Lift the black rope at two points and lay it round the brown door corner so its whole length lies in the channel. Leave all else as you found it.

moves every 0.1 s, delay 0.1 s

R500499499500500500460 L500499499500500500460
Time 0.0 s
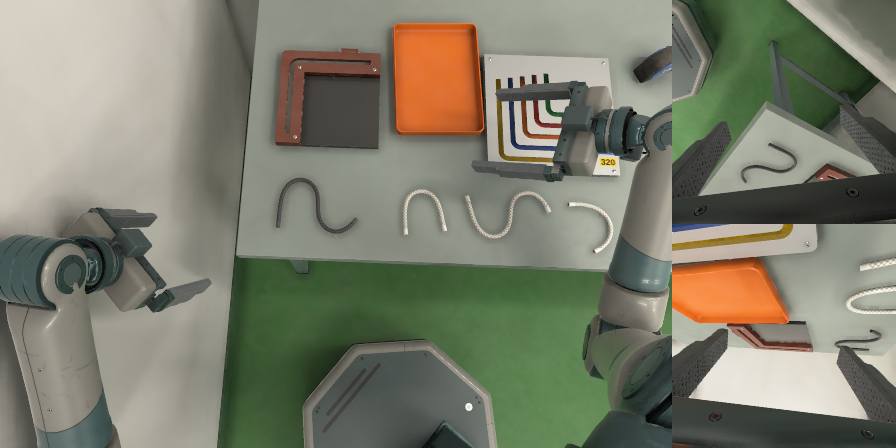C577 R563692336426561529464501407128e610695244 L435690284520595524434495575128e425666193

R500499499511491496460 L509498499503501496460e497501495
R500499499527478489460 L524497499507504491460e494504485
R500499498542466484460 L537497499511505486460e492507477
R500498498550459481460 L544496499513506483460e499513475
R501498498553457480477 L546495499515507481474e508521476
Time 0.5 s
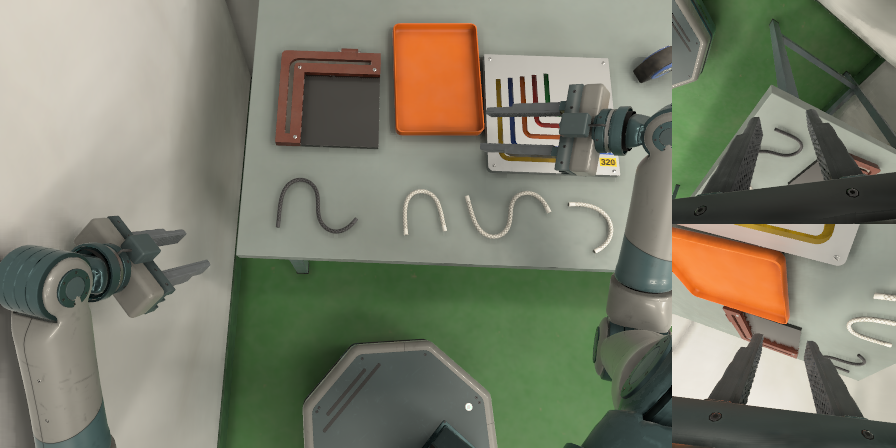C577 R563692336426561529496539408037e615693243 L445689284533589531437496578041e423668187

R501499499554456479500 L547494500516507481500
R500499499554456479500 L546494500516506481500
R500498499554456479500 L546493499516506481500
R500499498554456479500e519489498 L546493499516506481500
R500499498554456479500 L546493498516506481500
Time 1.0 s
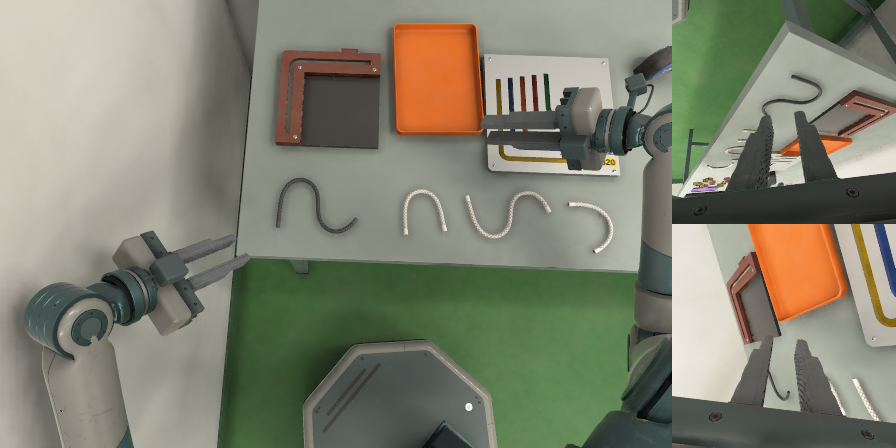C577 R563692336426561529555579475026e625688242 L464687284557569544443494582026e432680179

R500499498554456479500 L545492499516506482500
R500499499554456479500 L545492499516505482500
R501499499554456479500e517488499 L536493499523511493500
R500499499555456479500 L522496498534519509500
R500499498555456479500 L509497498544526524500
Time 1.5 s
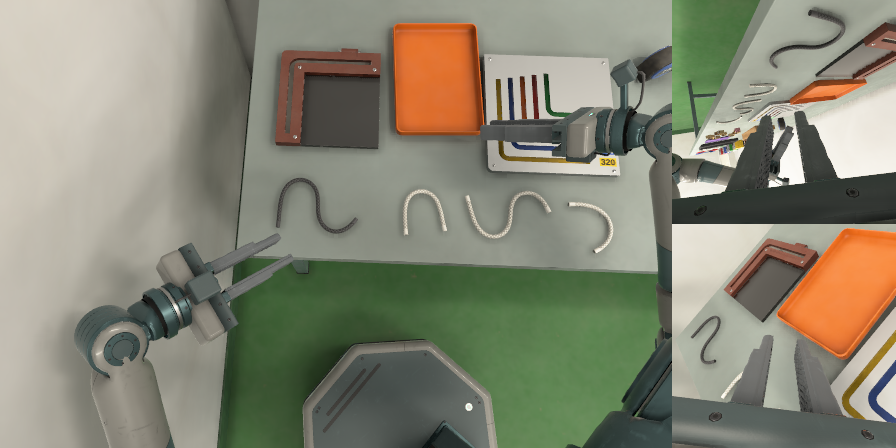C577 R563692337426561529561544566026e632683241 L480685284573545551453478586026e444689173

R499498498554456478500e515489500 L502499498550530533500
R492488494544462481500 L500499498552531536500
R480472487527471485500 L500499499553531537500
R470460480512480488500 L500499499553531537500
R464454477504485489500 L500499498553531537500
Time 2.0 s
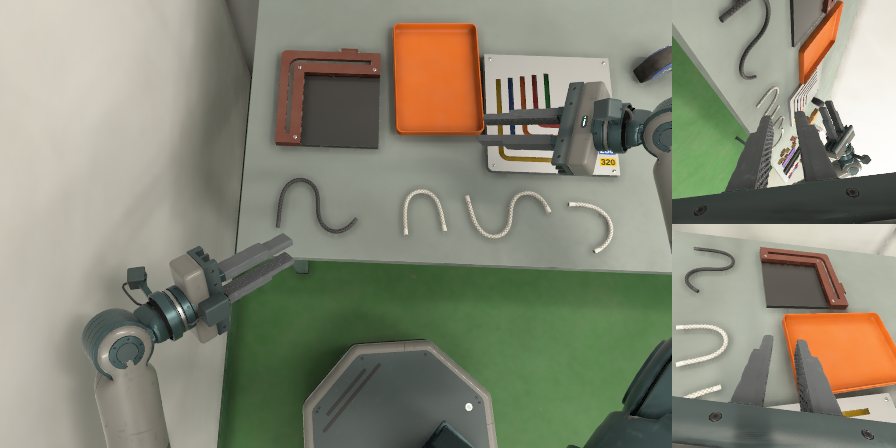C577 R558685334427564526523487597026e639678246 L480684284574543552513416552026e439687171

R462455476501487490500 L500499498553531537500
R462457475499487490500 L500499499553531538500e492496499
R462460475499487491500 L500499499553531538500
R462463475499486491500e496467573 L500499499552531538500
R462467475499486491500 L499494503542523534500
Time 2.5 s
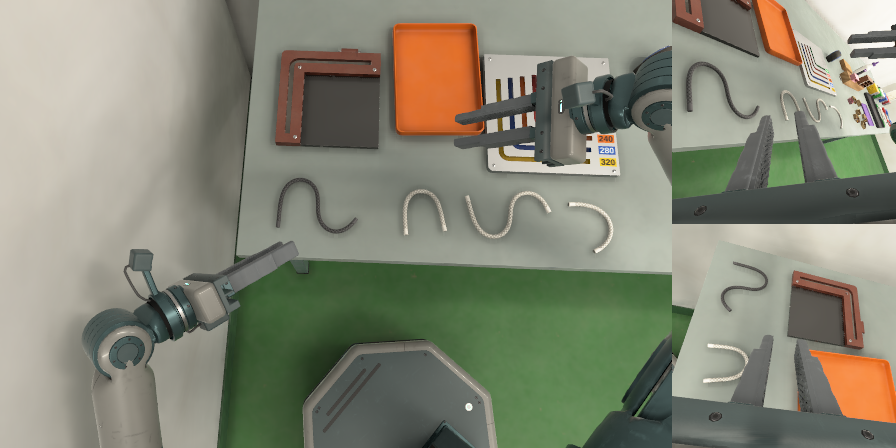C577 R542669324434574513503485599026e642666272 L480685284574543552563428470026e435685170

R462470475498486491500 L496484511526509528500
R463473475498486492500 L493476519512496522500
R463476474498486493500 L491471523504488519500
R464479475498486493500 L491469524502485517500
R464483475498486493500e477441562 L490469523501484516500
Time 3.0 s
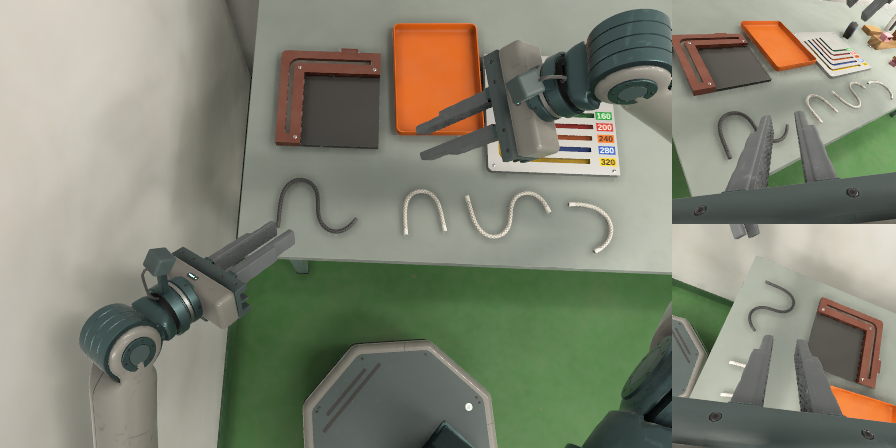C577 R526658315442581499482488598026e637647302 L478676292557554562582462458026e432681176

R467486477498487494500e478439554 L491472520501486515500
R472490481498489495500e482443543 L492475517501488512500
R477493484498491497500e482457531 L493479514500490511500
R480495486498492497500e479470526 L494481512500491509500
R479496485498492497500e469493523 L495480513500491510500
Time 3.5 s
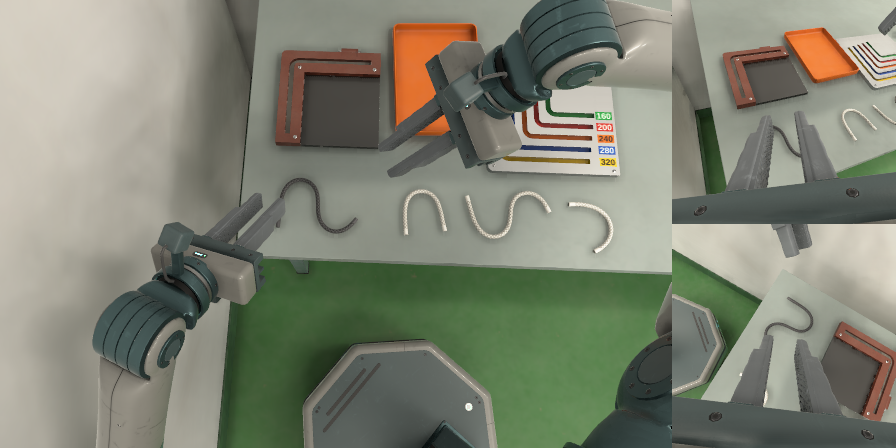C577 R515655308450586489466493594026e628625320 L474667299536562570593477472026e431675186

R476497484498491497500 L493479514500490511500
R472499482497490497500 L492477516500489512500
R468501480497488496500 L491474518500487514500
R467503479497487495500 L491472518500487514500
R475502483499490496500 L493477513500490511500
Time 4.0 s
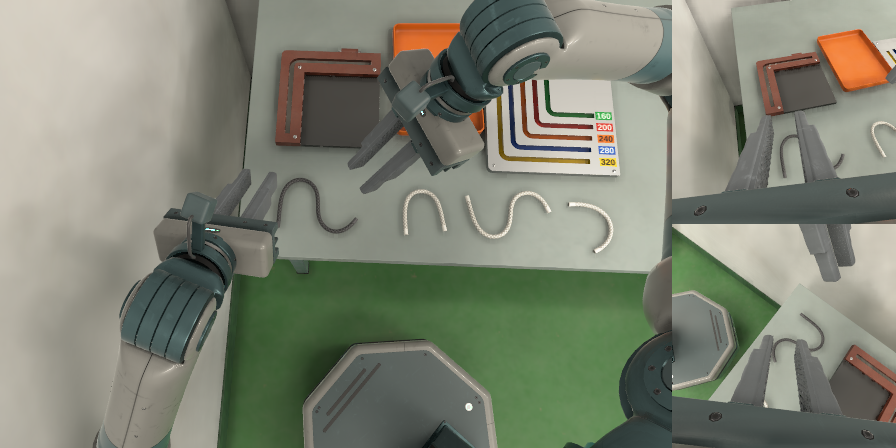C577 R504655301457588479453498588026e607634328 L471658306513566574599494487026e432668199

hold
hold
hold
hold
hold
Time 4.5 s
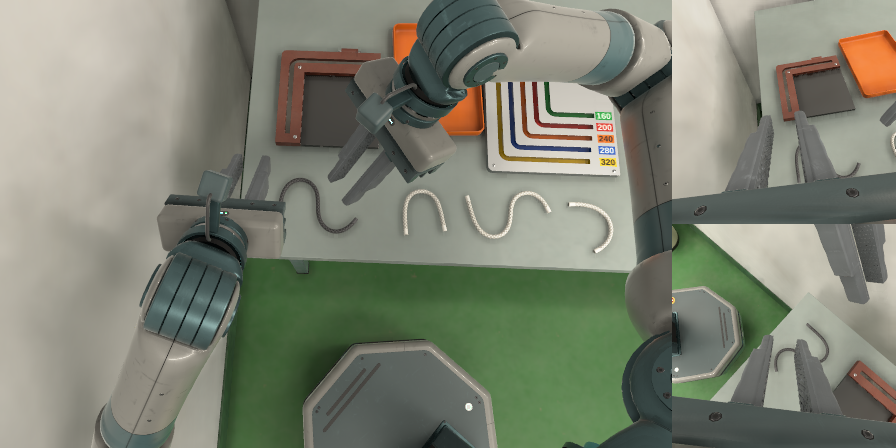C577 R501655299460589476448499586026e600637329 L470655308506567574600500492026e432665204

hold
hold
R500499498 L500499497
hold
hold
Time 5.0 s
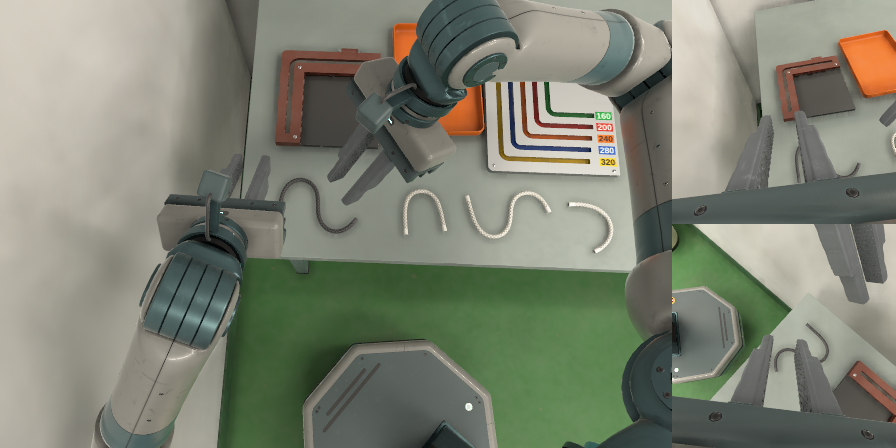C577 R500656299460589476449500586026e600637329 L470655308506567574600500492026e432665204

hold
R500499498
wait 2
R500500498 L500500499
R500503498e499507499 L500503499e503507501
R500509498e499513499 L500509499e503512501
R500516499e499519500 L501516498e503519501
R500522499e500524500 L501523498e501524500
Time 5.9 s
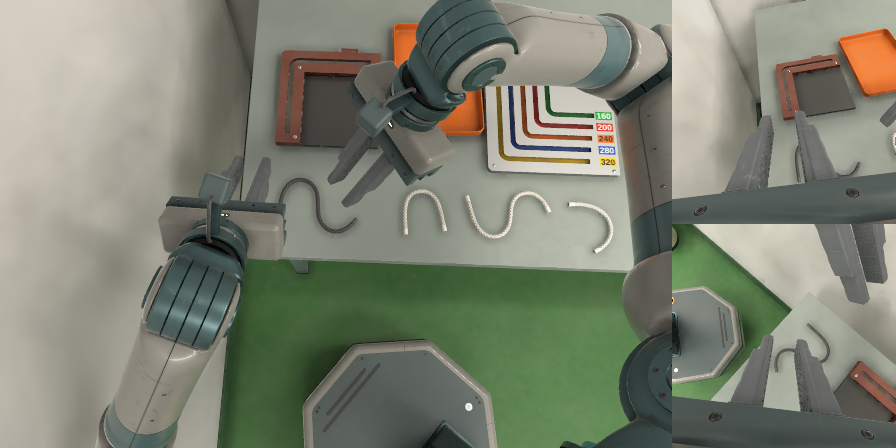C577 R500658299460589476449500586026e600640329 L470658308506567574600500492026e433668203

R500528499e501528499 L500529498e501528499
R500531498e502530498 L500531499e501530498
R500530498e502529499 L500529499e501528499
R500527498e501528499 L500527498e500527500
R500526498e500528500 L500526498e500527500
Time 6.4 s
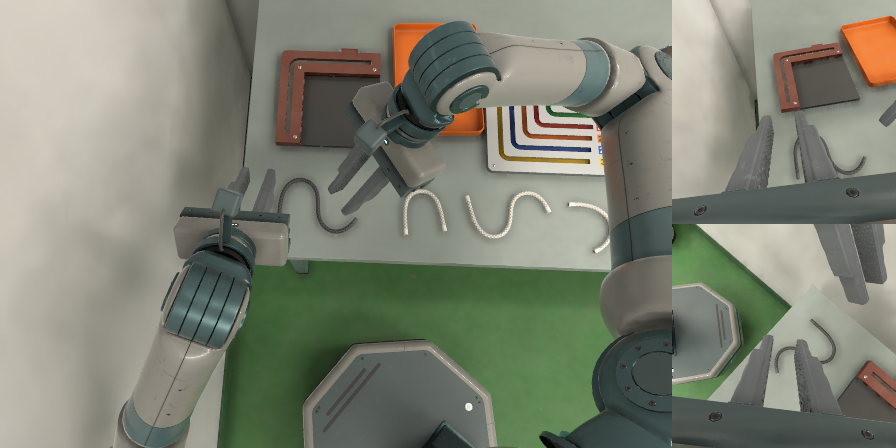C577 R500670299460589476449499586026e600651329 L470670308506567574600500492026e433680203

R500527498e500528499 L500527498e500527500
R500526499e500528500 L500526499e500526501
R500526499e500528500 L500526499e500527501
R500525499e500528500 L500525499e500527501
R500526498e500528500 L500526498e500527501
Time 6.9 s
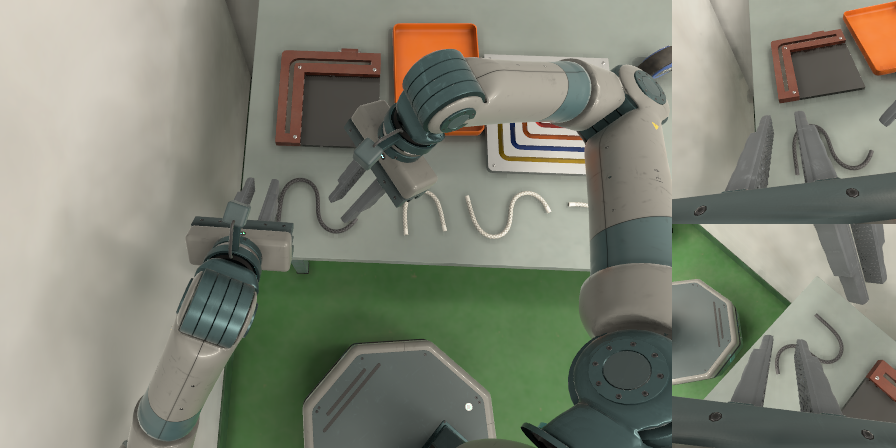C577 R500682299460589476449500586026e600662329 L470681308506567574600500492026e433691203

R500525498e499528500 L500525498e500526501
R500526498e500528500 L500526498e500527500
R500526499e500528499 L500526499e500527500
R500525499e500527500 L500525499e500526501
R500526499e500528500 L500526499e500526501
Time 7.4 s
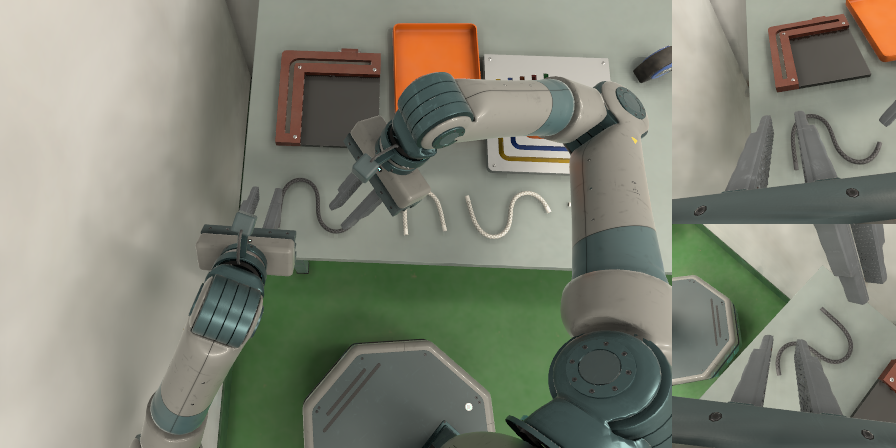C577 R500693299460589476449500586026e600673329 L470692308506567574600500492026e433702203

R500525498e500528500 L500525498e500526501
R500525498e500528500 L500525498e500526501
R500525498e500527500 L500524498e500526501
R500525499e500528500 L500525499e500526501
R500524499e499527500 L500524499e500525502
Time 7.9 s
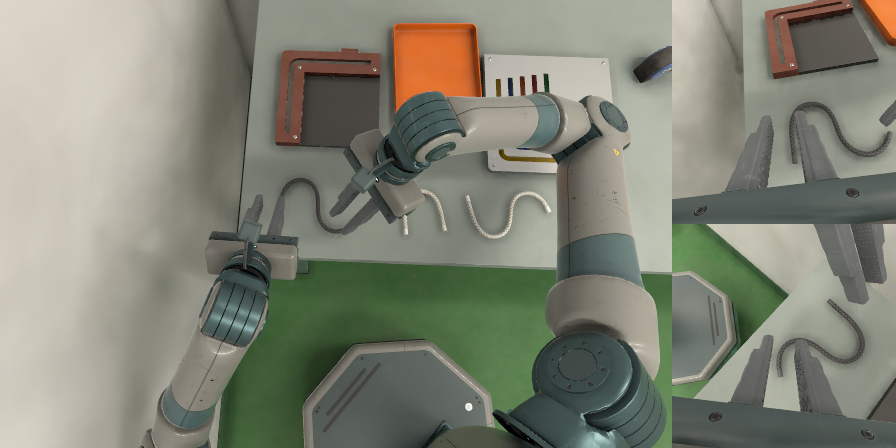C577 R500703299460588476449500586026e600684329 L470702308506567574600500492026e433712203

R500520499e498526501 L501520499e499523503
R500514499e497520502 L501514499e499518504
R500507499500500500500
L500503498
hold
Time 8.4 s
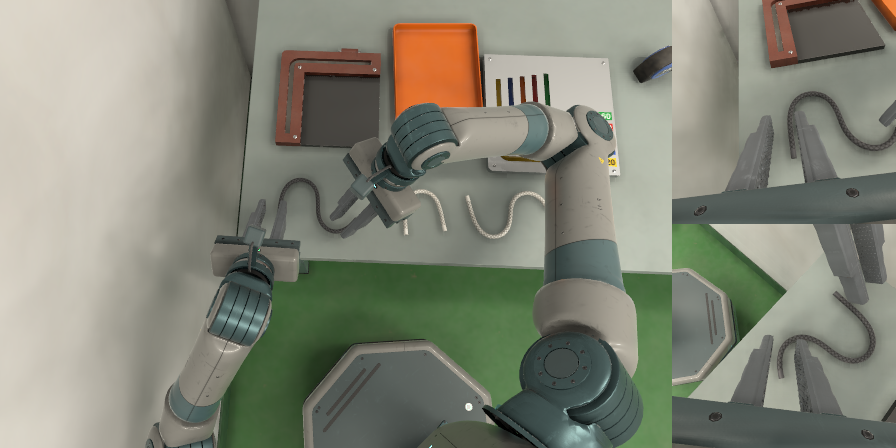C577 R500709299460588476449500586026e599691329 L470708308506567574600500492026e433719204

L500500498
hold
hold
R501504499 L501503499
R502508499500501500500 L502507500
R503514499500502500500 L503514500
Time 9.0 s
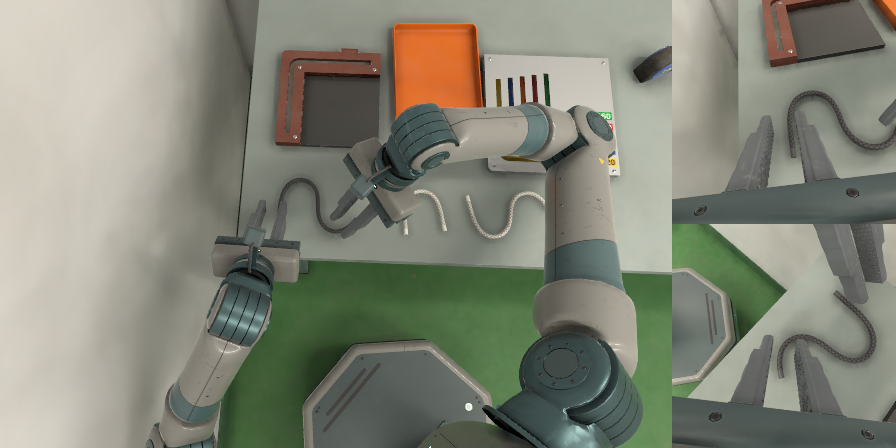C577 R501710299460588476449500586026e600691329 L470709308506567574600500492026e433719203

R504518500 L504519500500501500500
R503520500500502500500 L503521500
R503519500 L502519500
R501514499 L501514499
R501510499 L501509499
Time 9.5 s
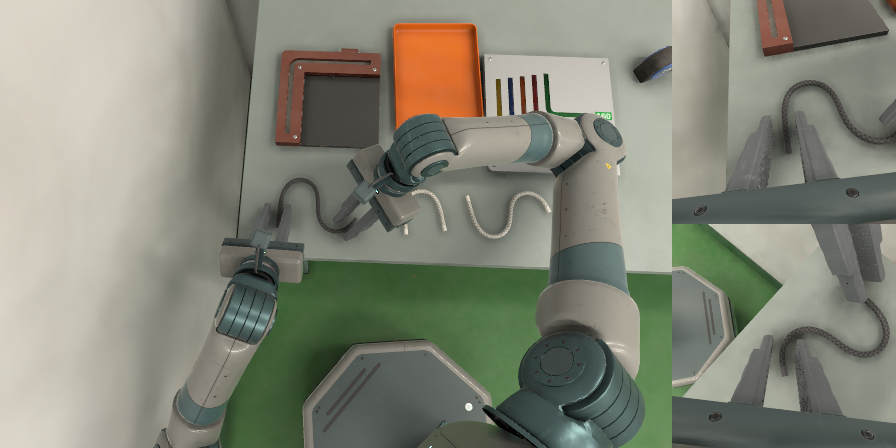C577 R502718299459588477451500587026e605693326 L472717309507567574600499492026e435723200

hold
L500502499
hold
R500499499500500500474 L500500499500500500474
hold
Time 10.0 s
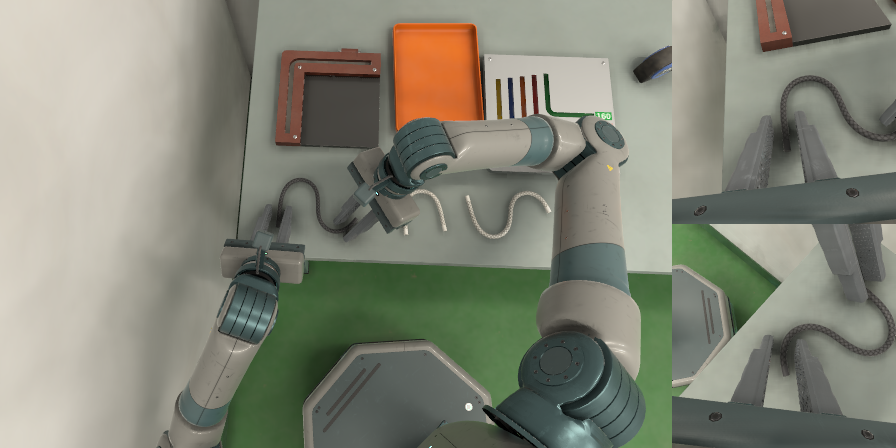C577 R502719299459588477451500587022e606693326 L472718309507567574600500491025e435724199

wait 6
R500499498
hold
hold
R500488499501503499500 L500488499499500501500
R501476500502506497500 L500477499497500501500
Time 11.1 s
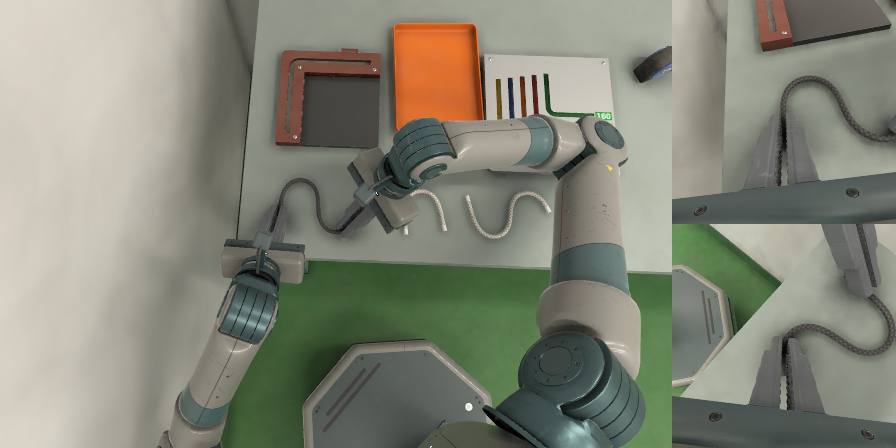C577 R502719299459588477451500587007e605693326 L472718309507567574600500491007e435724200

R502461506504511495500 L500462502495500501500
R504451515505514494500 L500455504494500500500
R507446529507517494500e484458521 L501455509494500500500
R510447541507519494500e493453518 L501461513495500500500
R512450549508519495500e502448514 L502466516
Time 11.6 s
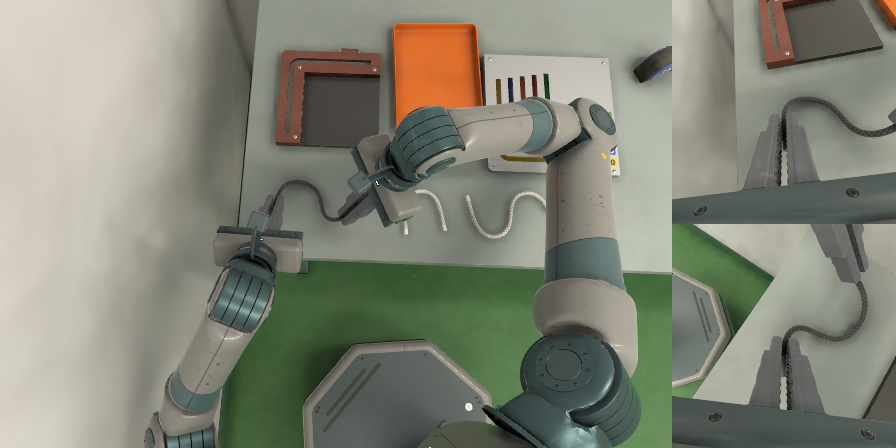C577 R503703305463592490467497594007e598681333 L472704311506572569600500491007e434711213

R509454552508518496500e505451511 L502470518498500501500
R500463556507516497500e499460509 L501479523
R488472558505513498500e490470508 L502487528500499500500
R477481561504510498500e481480508 L502496533
R471487562504508499500e473489508 L503500536500498500500
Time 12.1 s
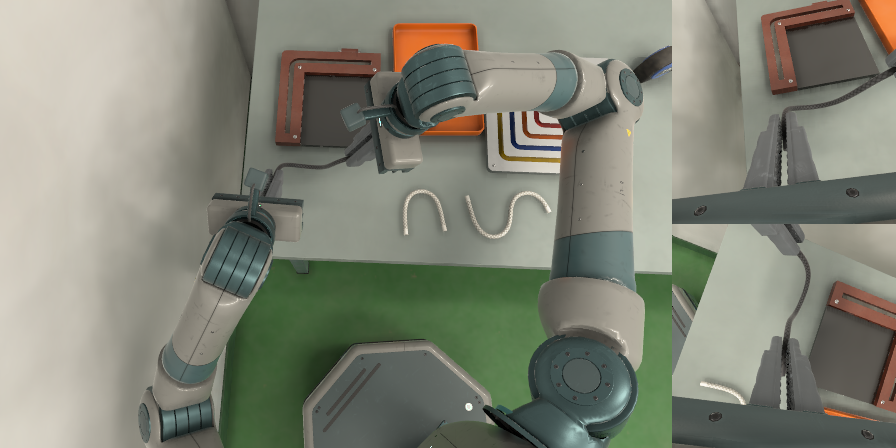C577 R503687328467594505488490599007e596665337 L472695320506574567600500492007e436701222

R467490562504507499500e467493508 L503503537
R466492562504507499500e466489508 L504504537
R465492562504507499500e465488507 L504504538501498500500
R465492562504507500500 L503504537
R465492562503506500500 L504505536e511482515
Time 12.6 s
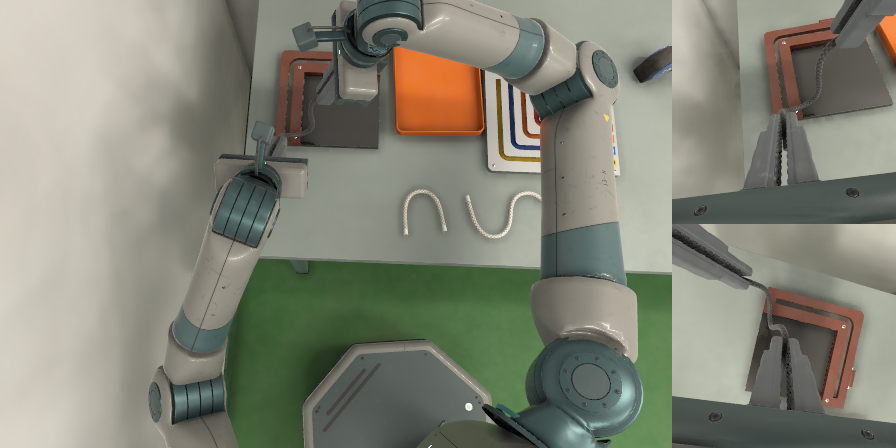C577 R490683354470595511498487599007e582660341 L474697336504575566600500494007e443696230

R464495562502506500500 L503507533501499501500e505478514
R462499559499504499500 L502512528e504483511
R462503555497503499500 L501516522500499500500
R466505546496502499500 L500516515
R473505535496501499500 L501513509499500500500
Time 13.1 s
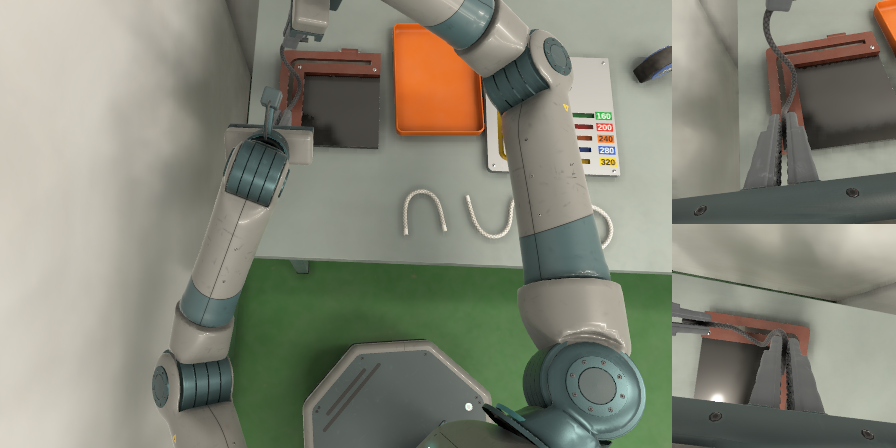C577 R476682378472596510504490599007e562656341 L475701349503575566600500495007e445690234

R483503521 L501508504
hold
hold
hold
hold
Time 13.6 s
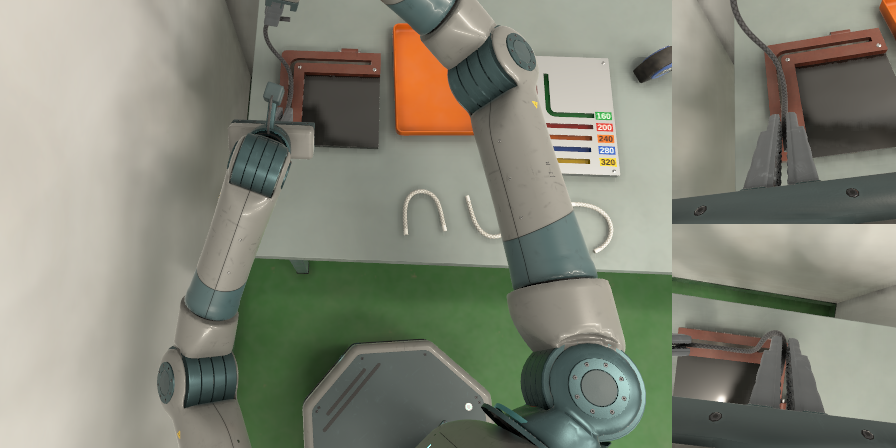C577 R470684386473596508505493600007e555655341 L475704351503575566600500495007e446690234

hold
hold
hold
L500497498
hold
hold
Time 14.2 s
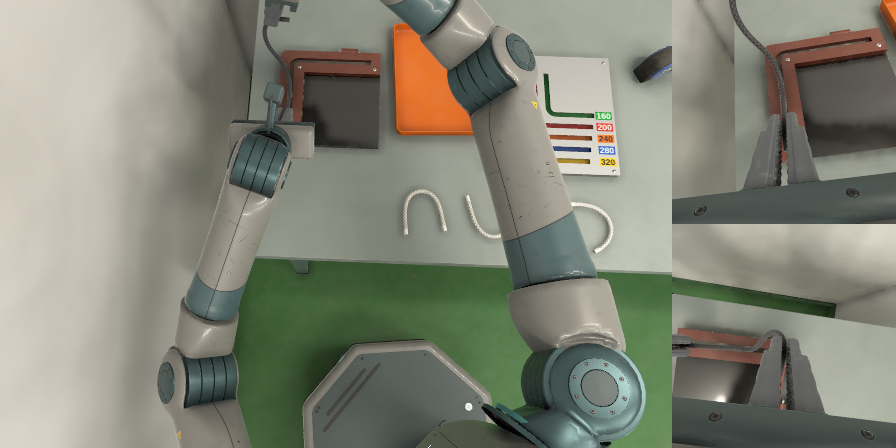C577 R470684386473596508504493600007e555655341 L475704351503575566600500495007e446690234

hold
hold
hold
R495503507498500500500 L500504504499500500500
R490507515496500499500 L501510509497500500500e505489507
R486513521495500499500 L501517513495500500500e506481511
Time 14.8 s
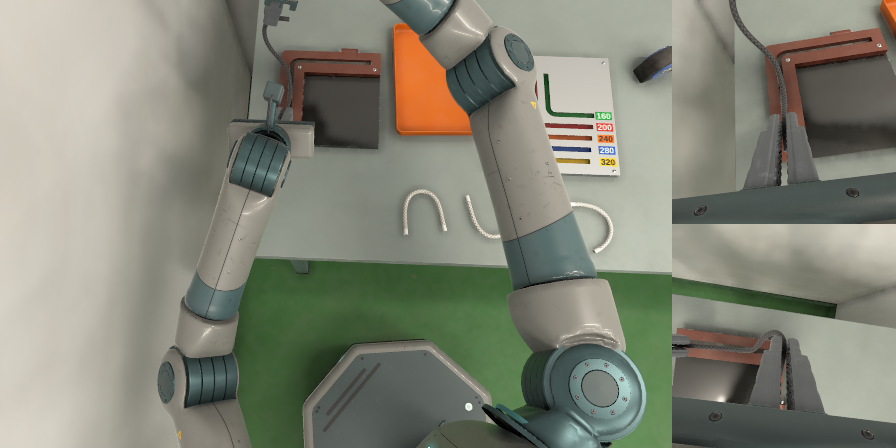C577 R469685388473596506504495600007e552654340 L475705352503576565600500495007e447689235

R485518522495500499500 L501520514494499500500e509480512
R490520516 L501519510494500500500
R495521508 L501515504494500500500
R499517502 L500511501495500501500
R501513499 L501507499496500501500
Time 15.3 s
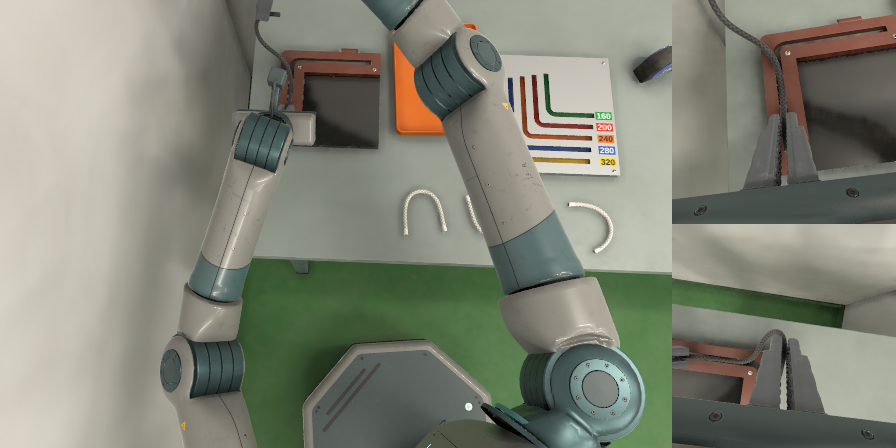C577 R465693394474597501504500600007e543653338 L475713356503582558600500495007e450683239

R507507498500500499500 L500504499
R515501498500500497500
R526498497500500495500
R535498496500500494500
R542501496499500494500
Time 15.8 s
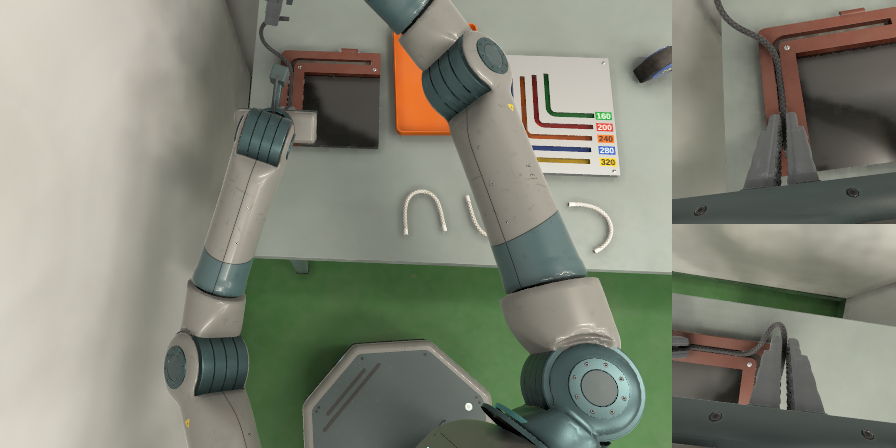C577 R472695394478598502504499600007e548655339 L475714356502583556600500495007e451682240

R544504496499500495500
R543509495
R541513493e540511504
R538516491
R536518489
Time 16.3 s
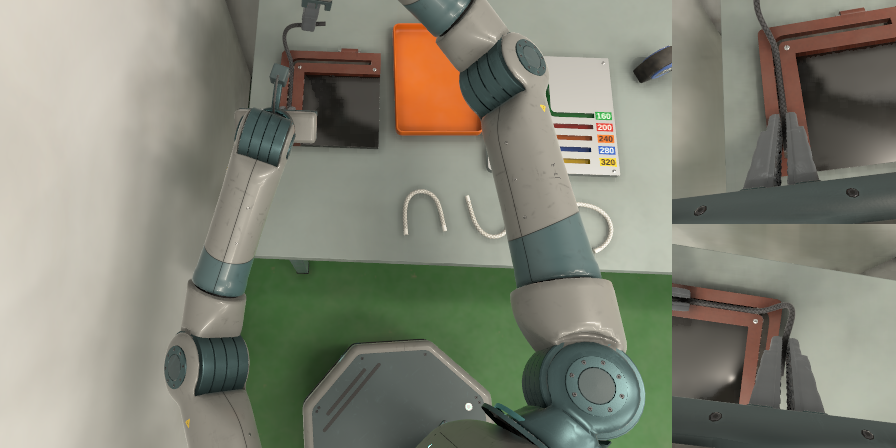C577 R489699392482598501504499600007e564660341 L475714357502583556600500495007e451682240

R532520487
R529521487 L500499498
R524521487
R520521488500500501500
R517520489500500502500
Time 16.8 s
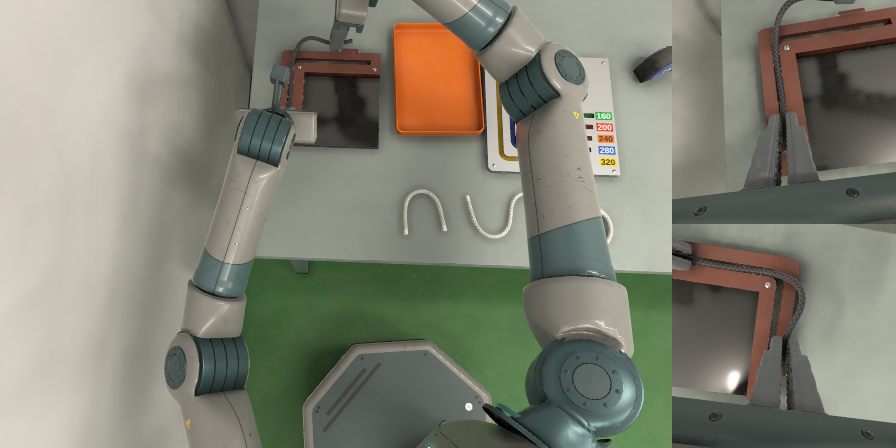C577 R500708388482598501504499600007e579665340 L475714356502583556600500495007e451682240

R515520490
R512516491500500502500
R509513493500500502500 L500499498500500500519
R506507495
hold
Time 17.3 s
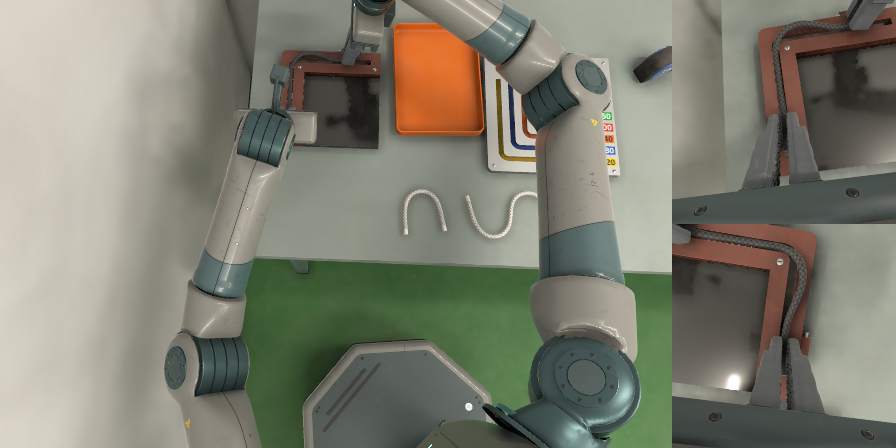C577 R504715385480598501504499600007e588669339 L475714356502583556600500495026e451683239

L501499499
hold
R500499499
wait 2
L500492501503500499500
L500486502506500499500
L500486502e489492498
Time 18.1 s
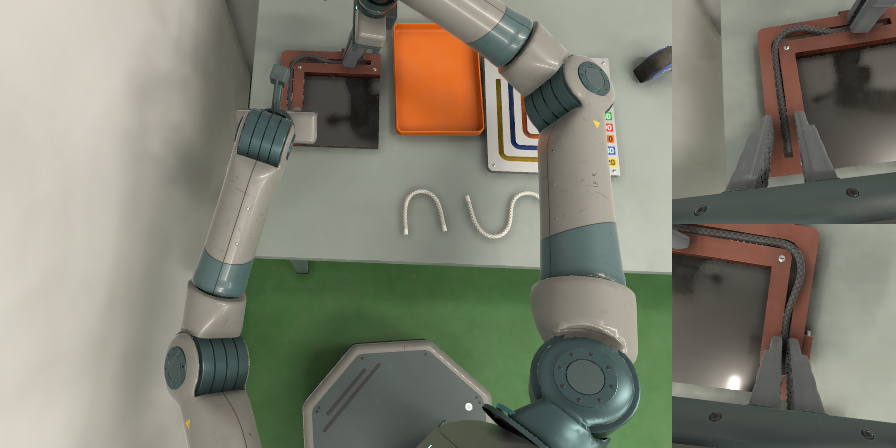C577 R505716385479598501504500600007e588669338 L475714357503582557600500495026e451683239

R500498498 L500490500504500500500e484483499
L500495499e481474500
Le482470501
Le484468501
Le487467502
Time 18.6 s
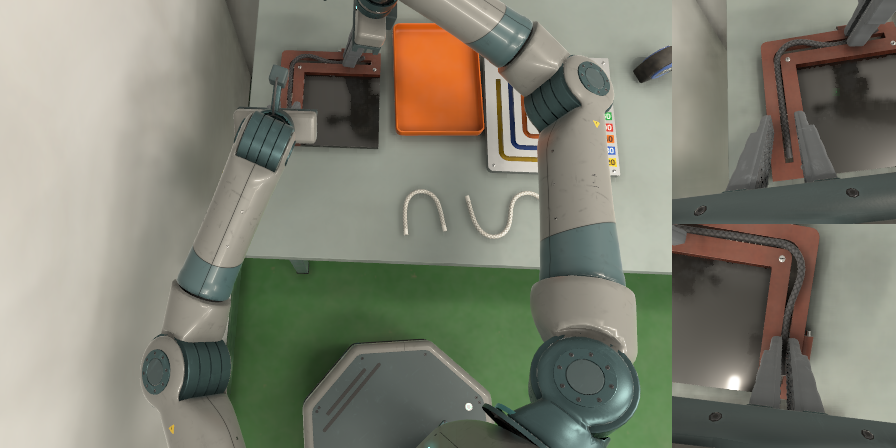C577 R505715385479598501504500600007e588669338 L476711357503579561600500495026e443674238

Le488465501
L500497500501500499474e491467501
L500492510506501499500e495479500
L500487521513502499500e499495501
L501489535518504498500e506508502
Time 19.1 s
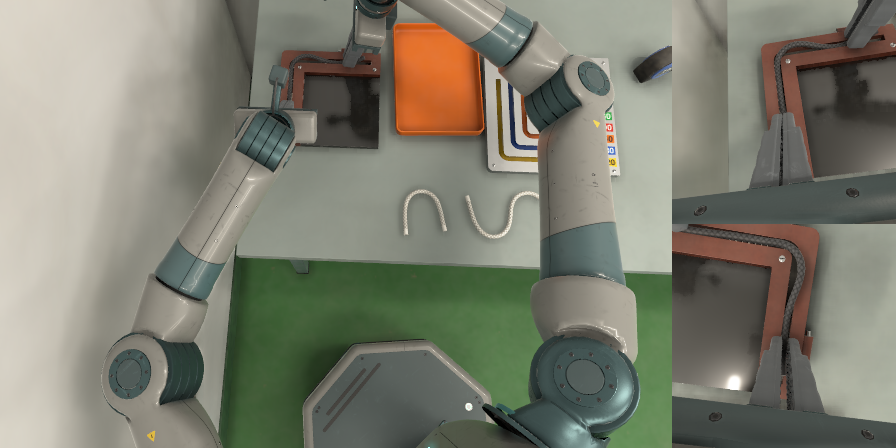C577 R505715385479598501504500600007e588669338 L476710359503577564600500495000e439663238

L502493545520505498500e517517506
L503498550521506498500
L503500549521506498500
L502503540518505499500
L501505528513503499500
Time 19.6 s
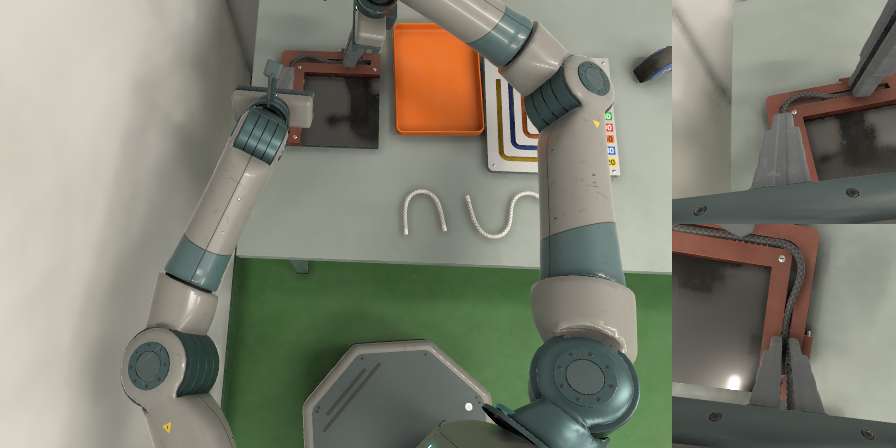C577 R505715385479598501504500600007e588669338 L476708378511558581599499488000e447670241

L501509515508502500500
L501511506
L500511501
R500498498500500500521 L501508499
L501504498
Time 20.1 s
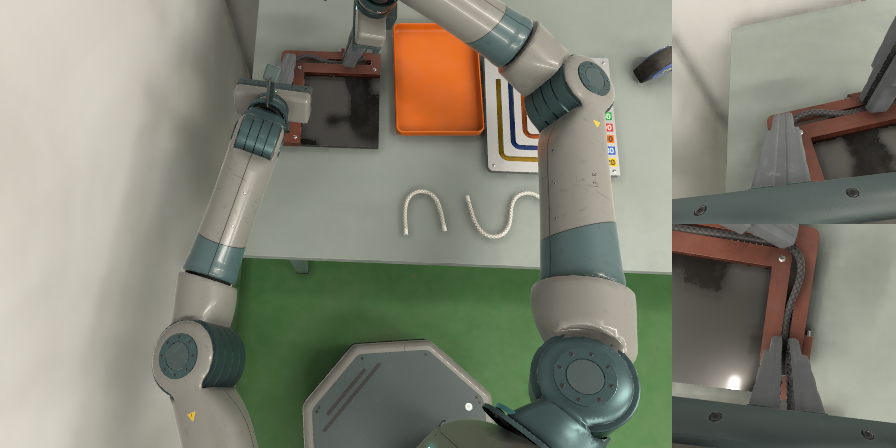C577 R505715385479598501504500600007e588669338 L476713384513550585599500485000e452674242

hold
hold
R499498499
R496493500500500501500
R491487501500500502472
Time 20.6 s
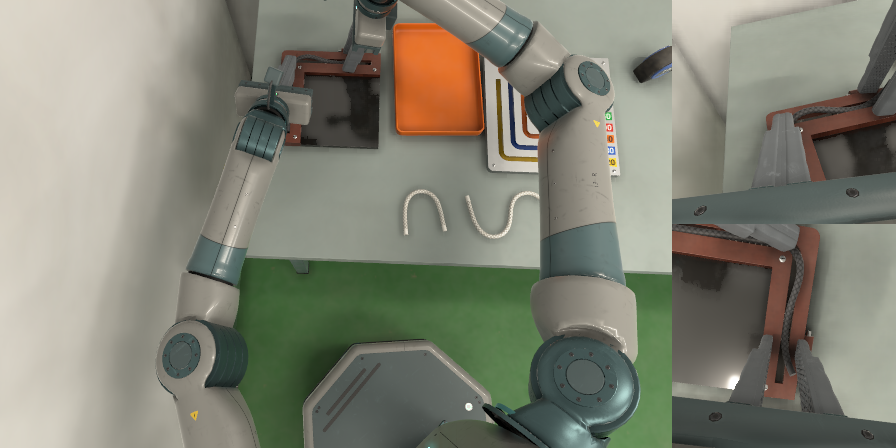C577 R505715385479598501504500600028e588669339 L476713384513550586599500485000e452675242

R479484502
R467485502500500500500
R460491501500500498500
R460496501500500497500 L500499498
R466500500501500497500
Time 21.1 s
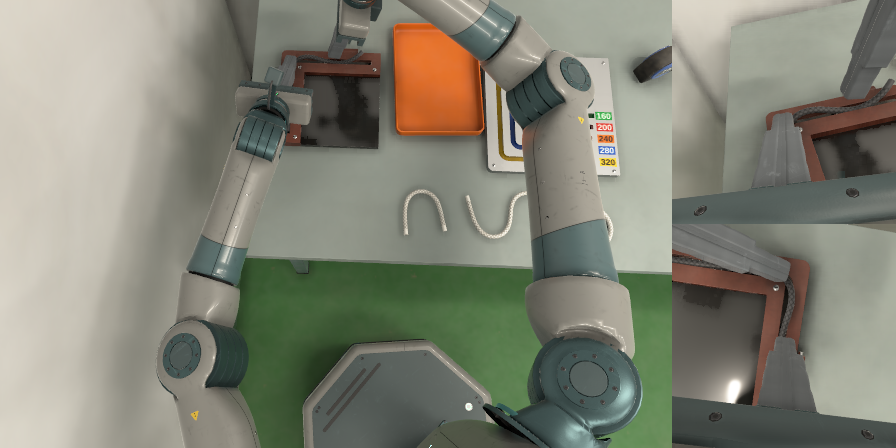C577 R494711386479598500504500600000e575668340 L476714384513550586599500485000e452675242

R472502500501500497500
R479501500
R484501499
R491500499
hold
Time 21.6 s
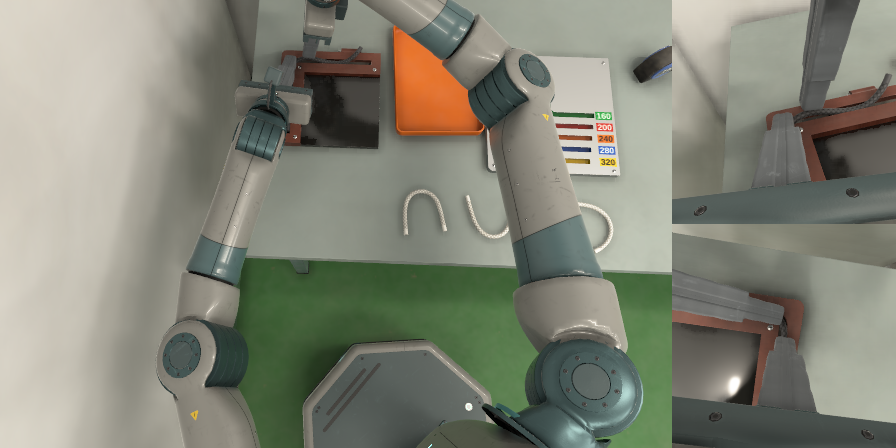C577 R484712387482598501504500600000e564667340 L476714384513550586599500485000e452675242

hold
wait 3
L501499497
R500499498500500499500
L501499496
hold
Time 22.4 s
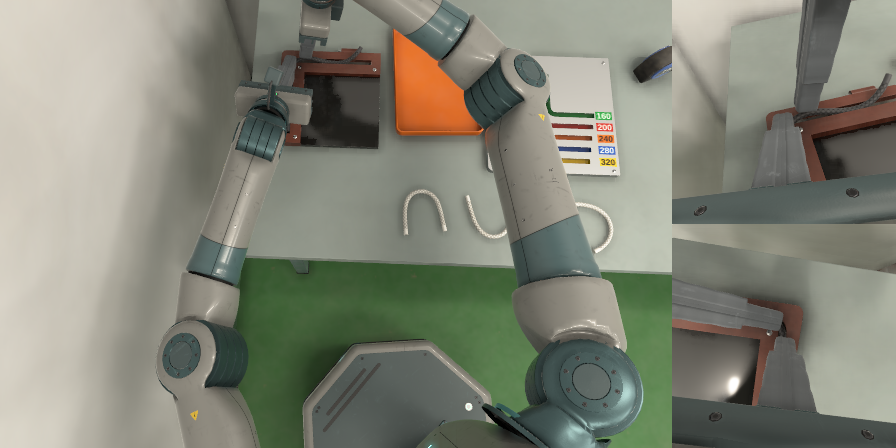C577 R483712387483598501504500600000e564667340 L476714384513550586599500485000e452675242

R500498499500500500500
hold
hold
R500501498
R500503498
R501506497
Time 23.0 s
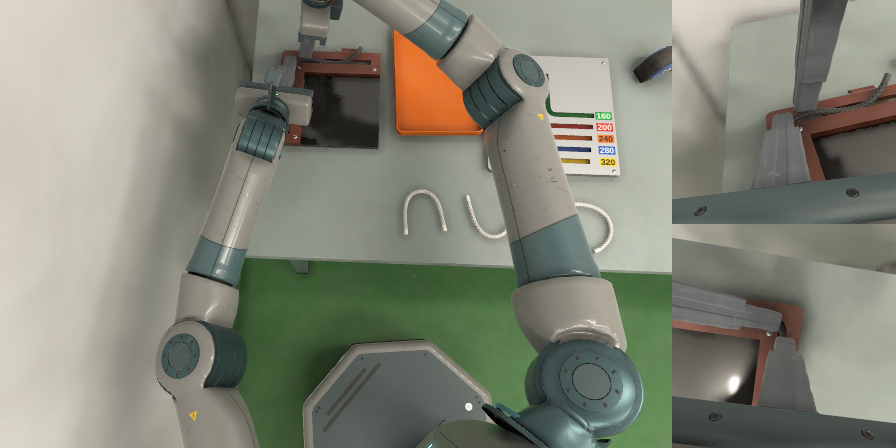C577 R483712387483599501504500600000e564667340 L476714384513550586599500485000e452675242

R501507497
R501507496
R501505496
R503503496
R506501497500500501500
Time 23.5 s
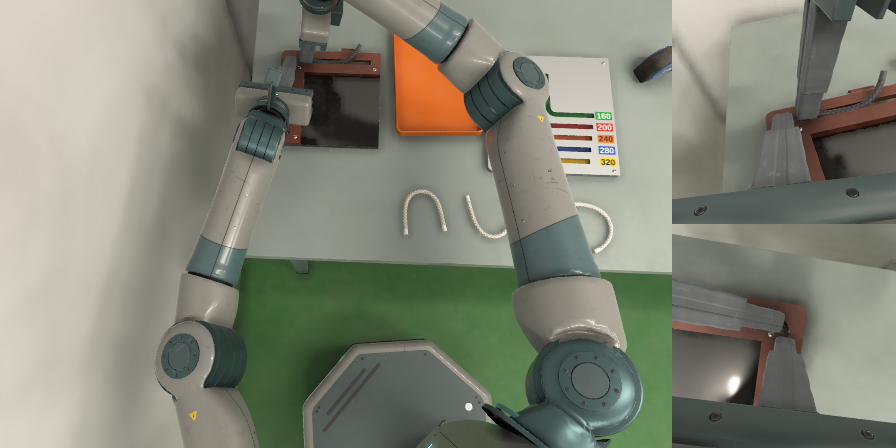C577 R483715386483599501504500600000e565669340 L476714384513550586599500485000e452675242

R511499498500500502500
R516498498500500503500
R521498498
R524498498500500502500
R524498498
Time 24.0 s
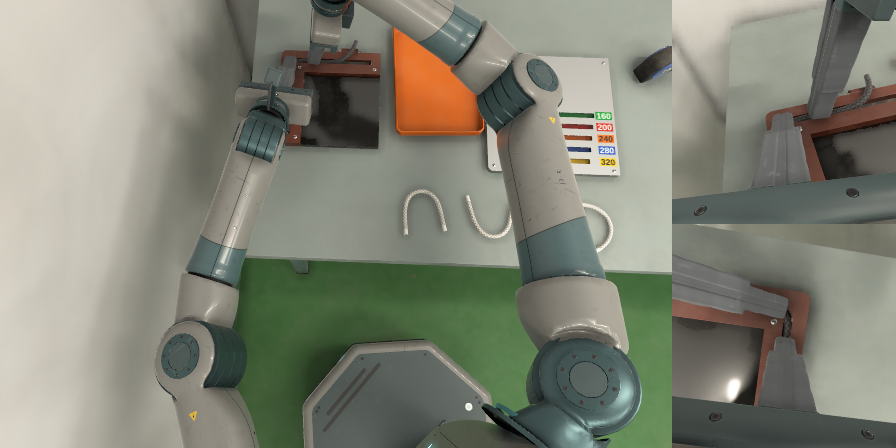C577 R489716385480598501504500600000e573670340 L477714384513550586599500485000e452675242

R524498498
R524499498e522497499
R524499498
R524498498
R524498497
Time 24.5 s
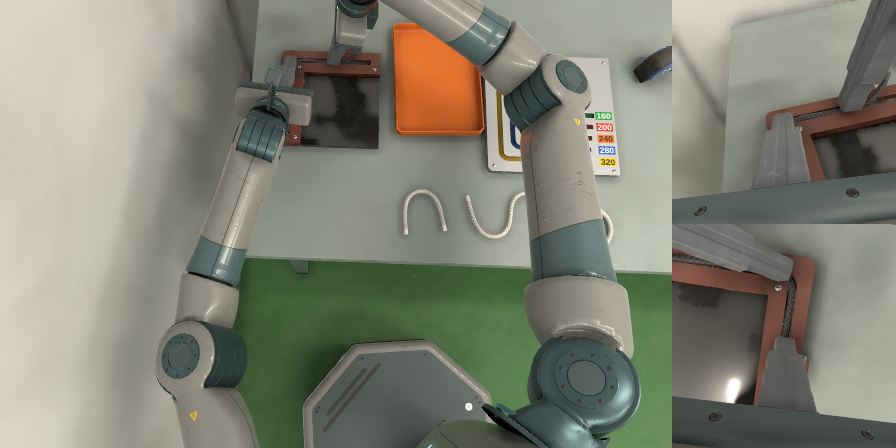C577 R499715385479598501504500600000e583669339 L477714384513550586599500485000e452675242

R524498497
R524499497
R522499498
R521499498
R516499498
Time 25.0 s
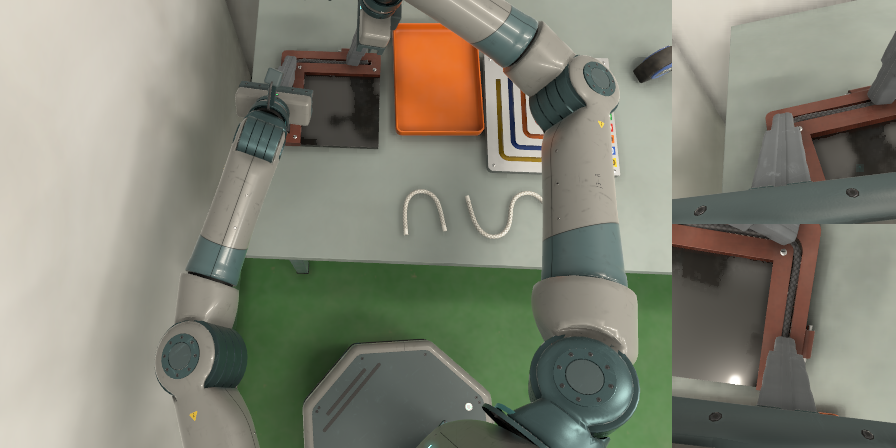C577 R508715385479598501504500600000e592669338 L477714384513550586599500485000e452675242

R513500498
hold
R504500499
hold
hold
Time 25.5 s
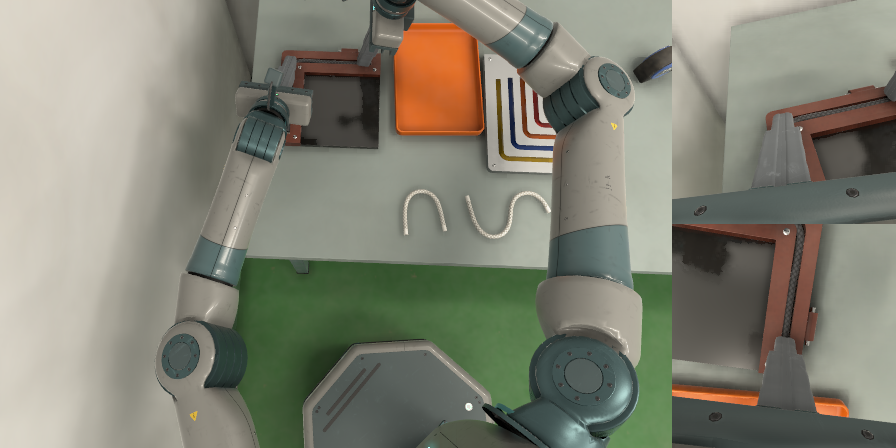C577 R512716385479598501504500600000e595668337 L476714384513550586599500485000e452675242

R501496499 L501495496
R501492499500500501500 L501491493
R499484498 L500484487499499500500
R496476497501500503540 L499478481497499500540
R492468496501500504540 L499472471492497501540
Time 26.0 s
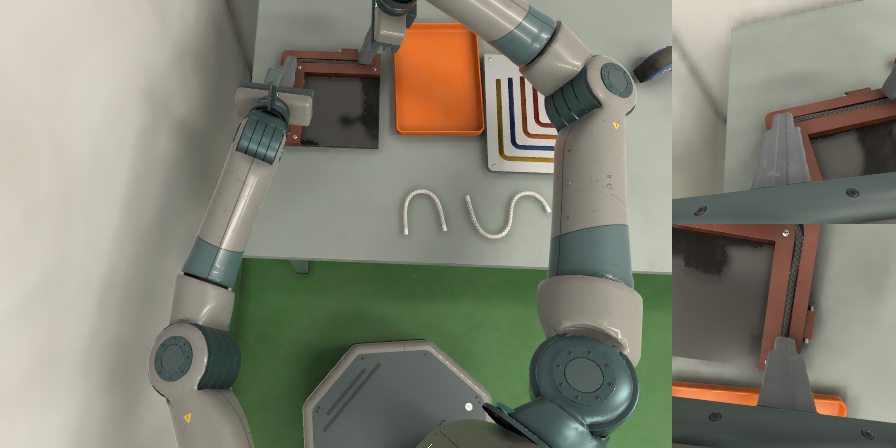C577 R512712385478597501504500600018e595667337 L477710381512551585599500486002e447674240

R488463495501500506540 L499469464486496501540e479469496
R485459494500500507520 L499466457482494502527e481458498
R484458494500500508500 L499466455480494502500
R486464494500500507500 L499470460482494502500
R489471495500500506500 L499477468485496501500
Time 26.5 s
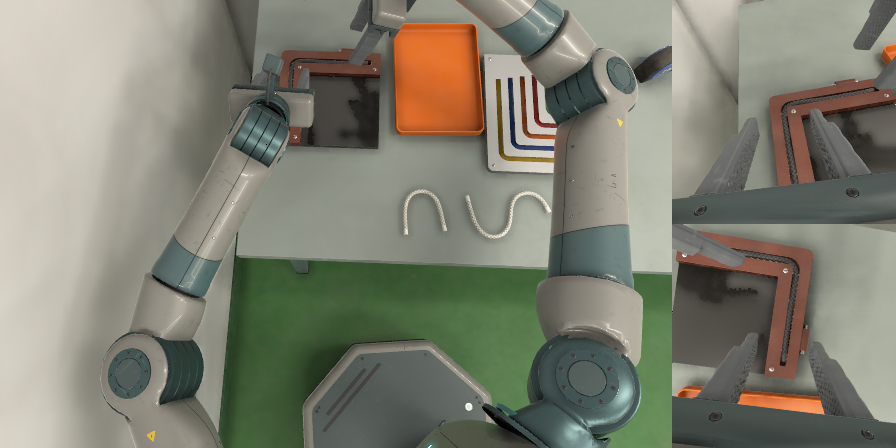C577 R506697383469595502504500600060e594664338 L476698366505568573600500493060e439660239

R493482496 L500485479
L500492489495499500500
hold
hold
hold
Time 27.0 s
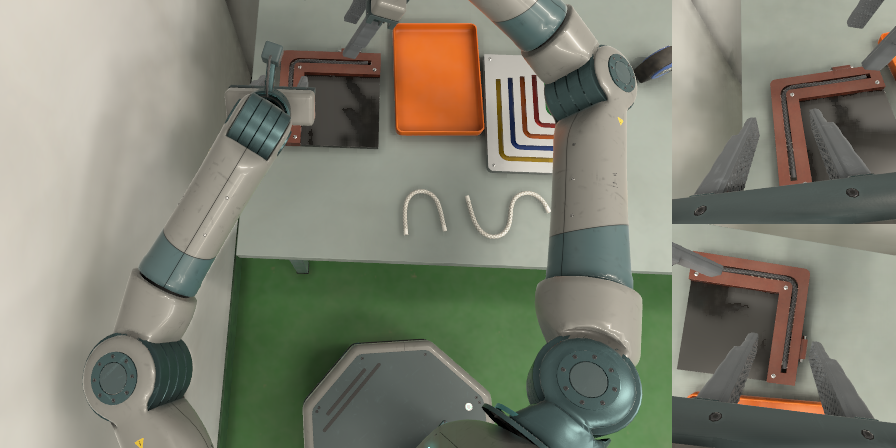C577 R505693382466594501504500600060e593663338 L476694361503574567600500495060e438655239

hold
hold
hold
L500499499
hold
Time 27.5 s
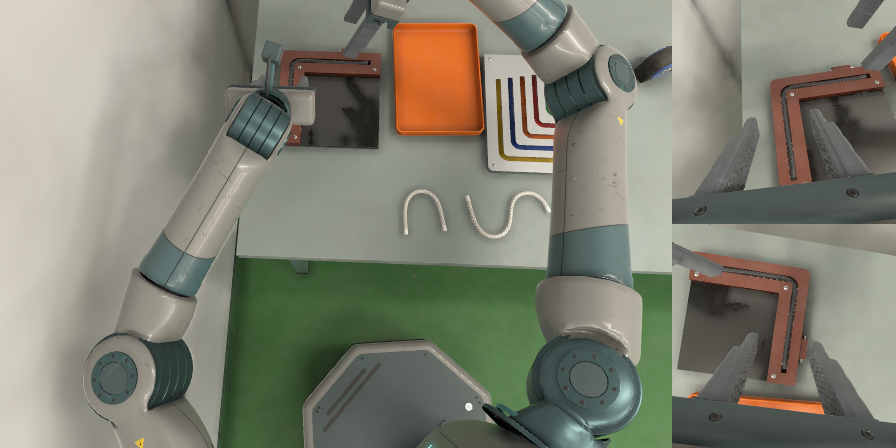C577 R505693382466594501504500600060e593663338 L476694361503574567600500495060e438655239

hold
hold
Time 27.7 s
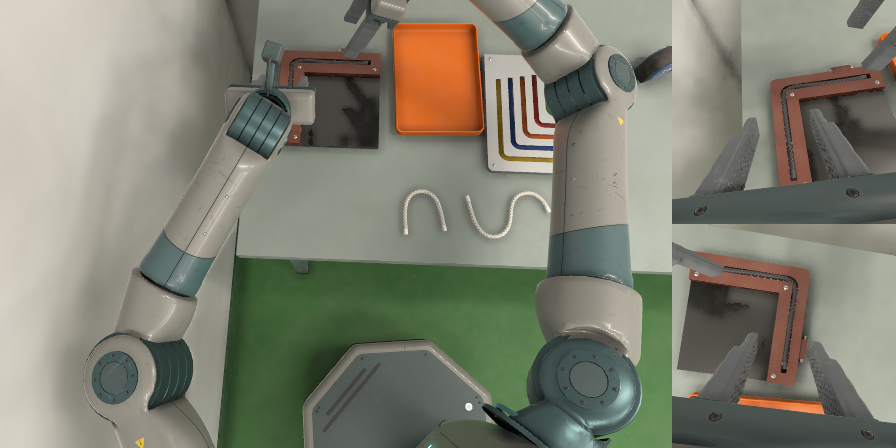C577 R505693382466594501504500600060e593663338 L476694361503574567600500495060e438655239

hold
hold
hold
hold
hold
hold
hold
L500498499
done
